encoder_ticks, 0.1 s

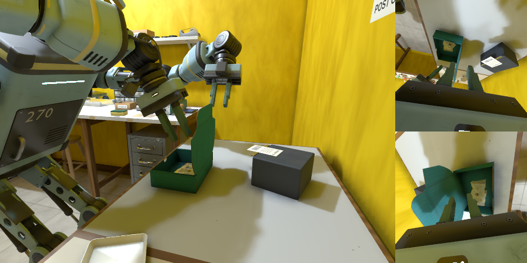R joints 150 28 -113 102 83 -68 -11, 606 -125 884, 45 -3 -89, -89 7 -45, 28. L joints 117 3 -37 43 75 -101 -59, 678 38 940, -4 -57 -82, 100 -7 0, 29. Torso joints 282. Base. Camera 763 -614 1028, -22 94 -26, 97 22 0
3752,2365,758,3203,2991,1272,1928,28,3381,2088,1627,2535,2907,901,1371,29,282,0,0,2048

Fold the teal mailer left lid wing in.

3787,2351,797,3127,3112,1209,1830,28,3381,2088,1627,2535,2907,901,1372,29,282,0,0,2048
